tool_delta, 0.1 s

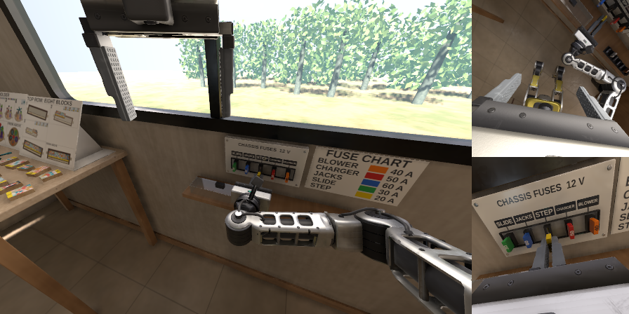R 77 337 428, 33 5 94, 94 0 -33, 8. L -73 48 203, 0 100 0, 99 0 13, 110. Base. Camera 459, 0 51 86, 100 0 0

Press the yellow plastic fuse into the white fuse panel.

R501498508500505500492 L500500500 B500500500
